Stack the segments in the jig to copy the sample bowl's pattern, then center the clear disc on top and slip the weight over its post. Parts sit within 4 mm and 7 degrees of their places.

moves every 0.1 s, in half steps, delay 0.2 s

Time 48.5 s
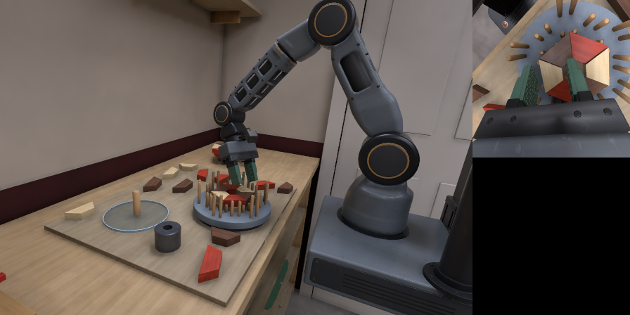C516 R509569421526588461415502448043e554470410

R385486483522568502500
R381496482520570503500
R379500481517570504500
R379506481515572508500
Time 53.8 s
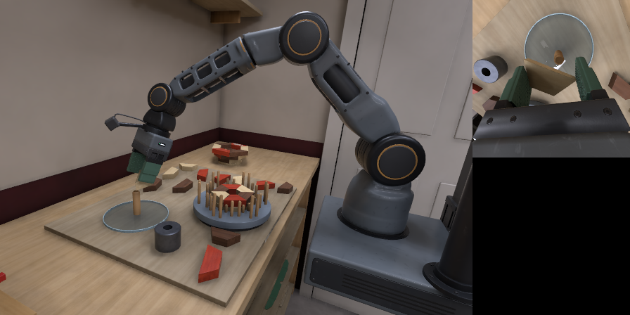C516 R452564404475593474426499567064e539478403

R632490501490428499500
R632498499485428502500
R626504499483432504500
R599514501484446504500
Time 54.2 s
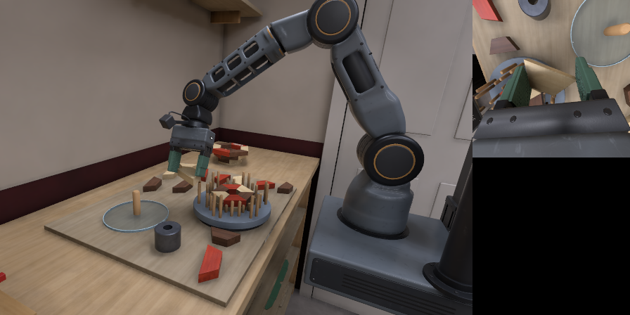C516 R481562404493591458402502520064e553469404

R568522501489464503500
R535516501494480500500
hold
R500502500
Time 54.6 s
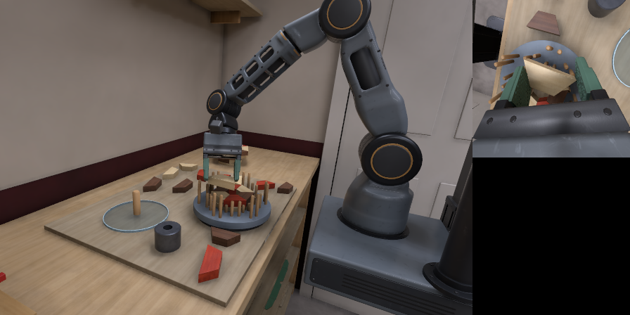C516 R497565405505587450400500491064e556468405

hold
R500500500
hold
R500508500
R500522500502500500500
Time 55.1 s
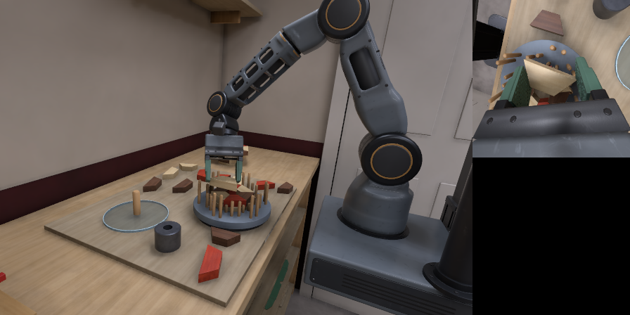C516 R497565405505587450401500490064e556468406

R500530498
R500530498
R500526500
R500520502
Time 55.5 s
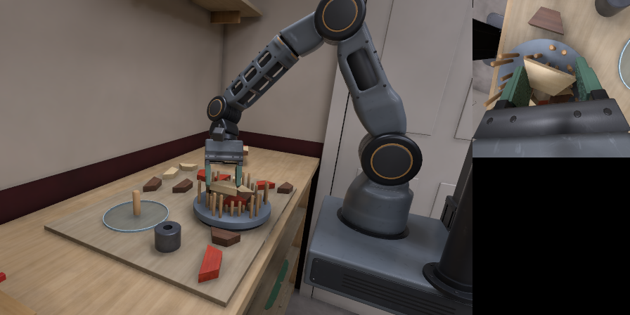C516 R497570404505587451401500490064e553469406

R500512500
R500504500
hold
hold
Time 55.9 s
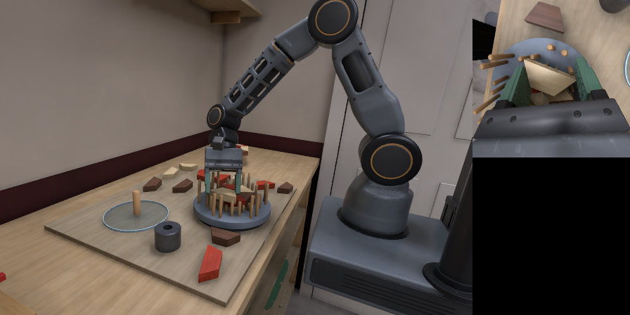C516 R497574404505587451401500490064e552470407

R500502500500500498510
hold
R500502500500500500500
hold
hold
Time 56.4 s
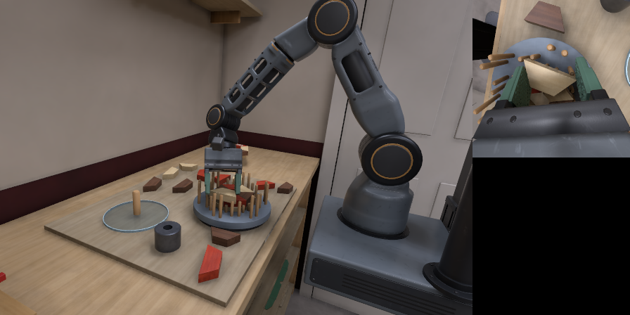C516 R497574404506587451401501490067e551470407

hold
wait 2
R502472500
R507448506502502500500
R534450536510512501500
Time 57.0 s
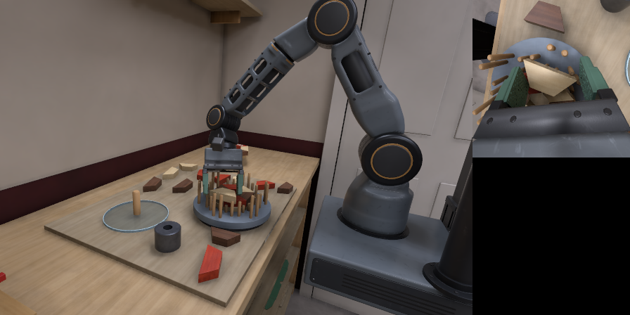C516 R497574404506587451401501490074e553470407

R562470565516524500469
R576486581520528501500
R582498585523530498500
R581508587524530496500
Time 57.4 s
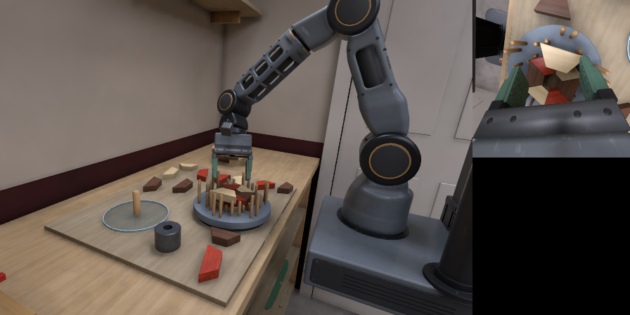C516 R506564414499591459400500502074e567463405

R581514587522530495500
R583518587522530493500
R583522585523530491500
R582528585523530491500
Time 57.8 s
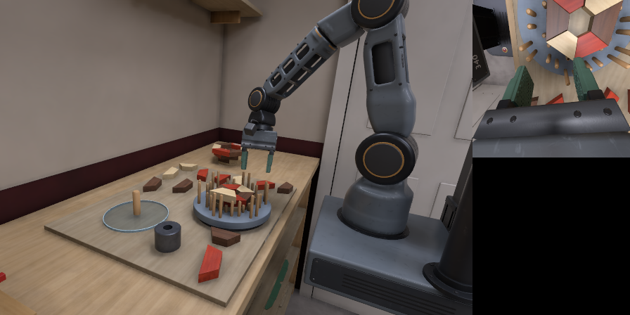C516 R524566434494597475403500525050e577461404

R580534584521528491500
R579544580519526488500
R570552572518524488500
R549554550512518493500
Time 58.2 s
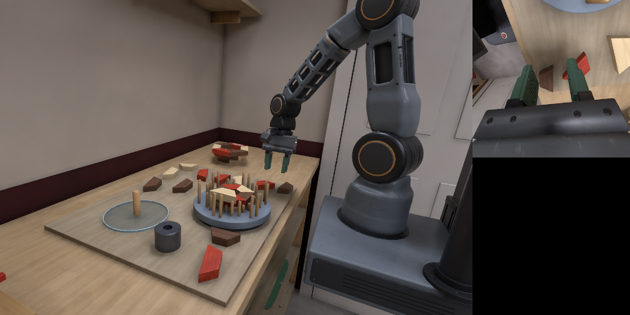C516 R541572452496600491411500545043e578462409

R527550530507510496500
R514532512505504497500
hold
hold
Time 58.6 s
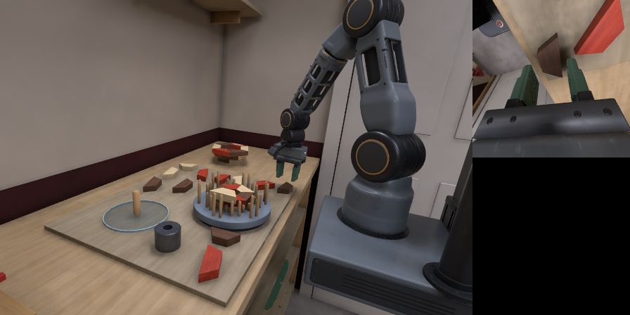C516 R551583462500600499417500555043e575465418

hold
R501516502
R503530503
R501534502
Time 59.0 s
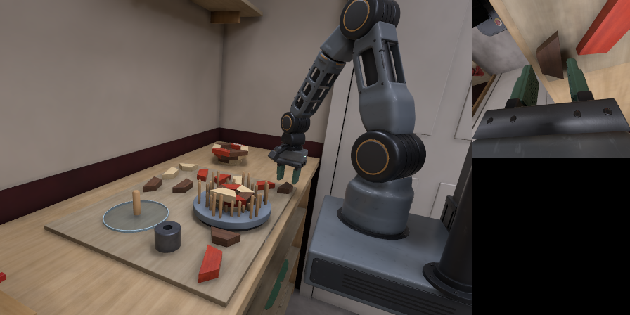C516 R551584462500600500417500555043e575465419

R500528500500502500460
R500516498500502500460
R500508500500500500460
hold
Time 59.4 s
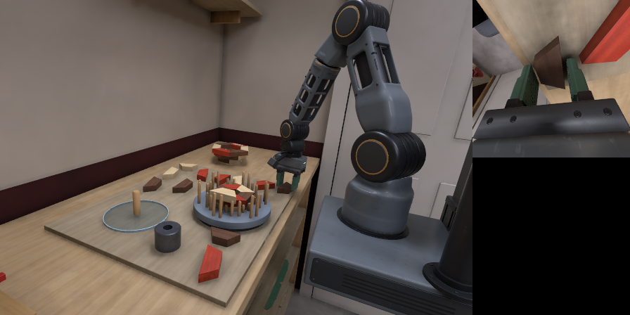C516 R551591462500600500417500556043e572468424

R500500500500500500465
hold
hold
hold
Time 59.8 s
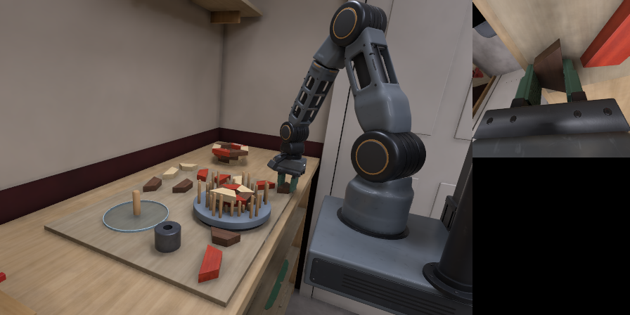C516 R551591462500600500417500556033e572468424

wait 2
R497470497500498500500
R489440493500496500500
R474422479500492500500
R455420468500486500500
R435432455500478500500
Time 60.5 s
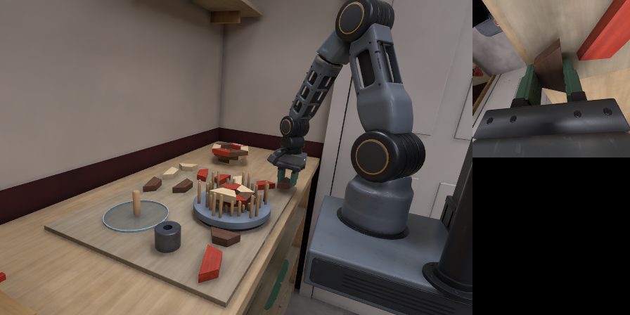C516 R550583461500600500416500554033e576463414

R423448445498474500500
R418462442498472500500
R414472441498472501500
R411480438498472501500
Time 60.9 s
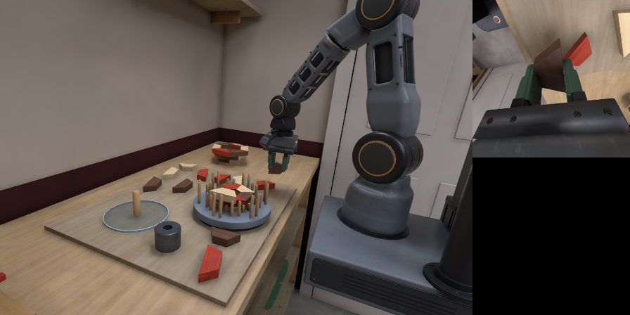C516 R535569450501600501408500539033e578461403

R409488437500470502500
R409494437500470502500
R409500437498470500500
R409506437498470500500
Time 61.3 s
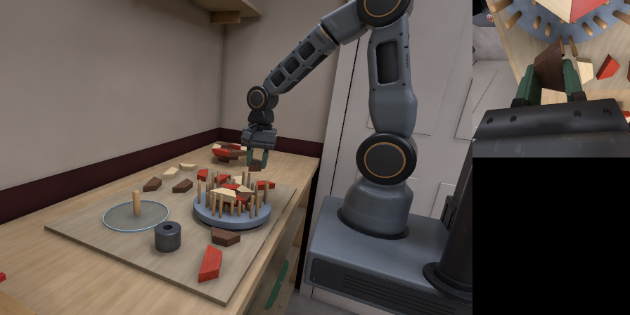C516 R516564437500600501402500518033e573462402

R411510438500472502500
R425514448500476502500
R442518460498482501500
R468514479498490501500
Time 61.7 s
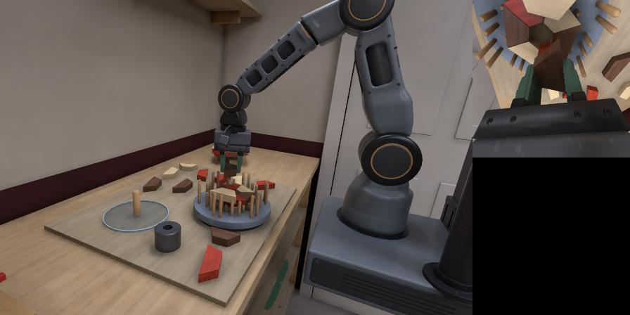C516 R497566423500600501400500497033e561465401

hold
R500500500
hold
R498502500
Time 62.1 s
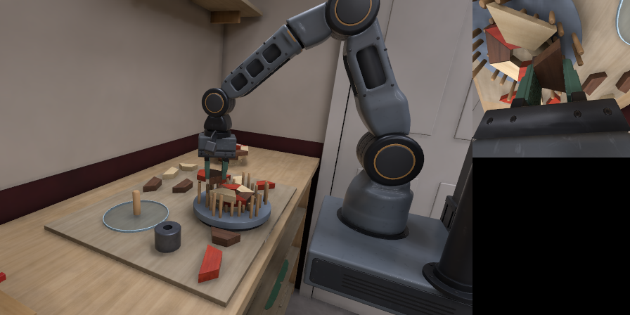C516 R491568419500600499400500490033e558466401

R500510500502498499500
R500518502
R500522502
R500522500
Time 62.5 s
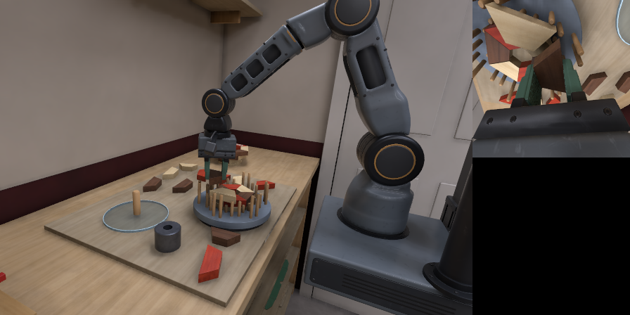C516 R491569419500600500401500489033e556467401

R502518499
R503514497
R502516499
R500516500500500500510
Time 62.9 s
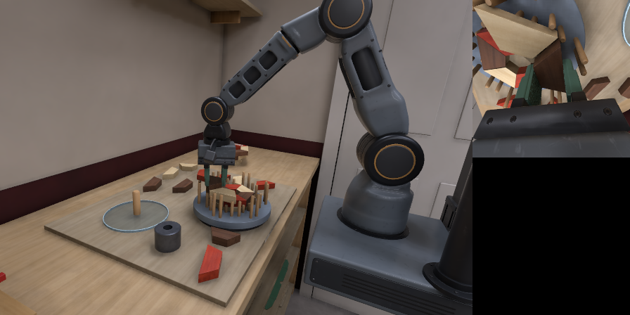C516 R491574419500600501401501490033e554468402

R500510500
hold
hold
hold
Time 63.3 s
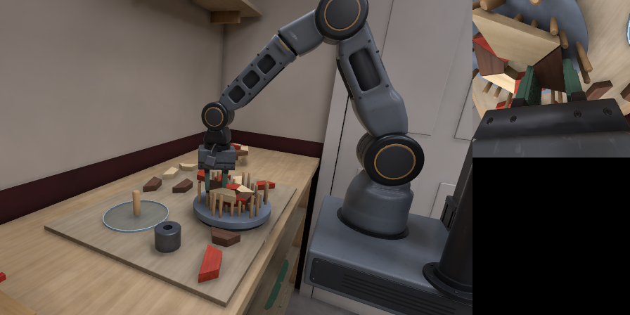C516 R491576418500600500401500489033e553469402

hold
hold
hold
R500470502500502500500
R501444513500504500500
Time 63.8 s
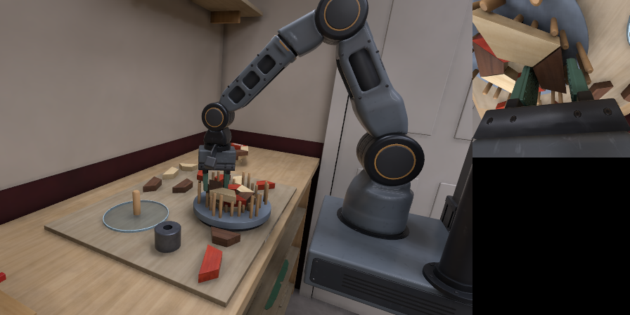C516 R492576418500600500401501489043e553469402

R503450552500518500500
R504472596500532500500
R505494619500538500500
R508508622500540500500
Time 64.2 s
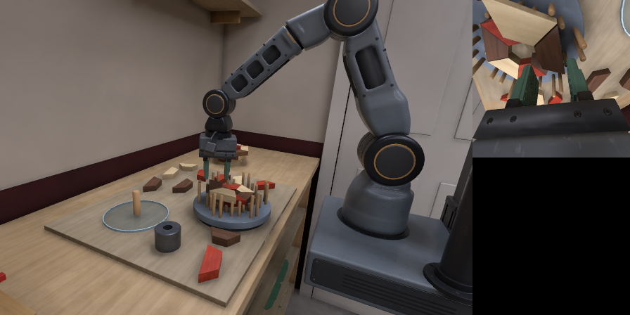C516 R492567426500600501400500499043e557467405

R506520621500540500500
R504532621500538500500
R506546615500536500500
R505556602502534500500
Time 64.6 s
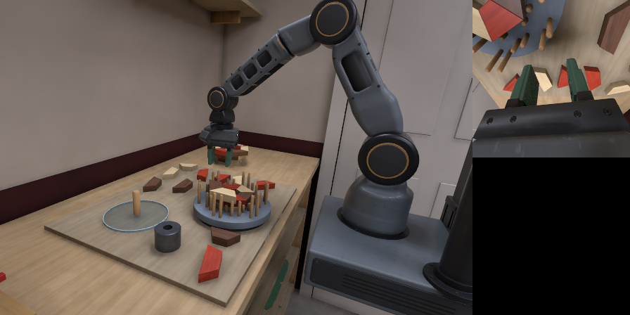C516 R493569453500600500404500529043e552473417

R504560573502524500500
R502556542502514500500
R500534516
R499512504
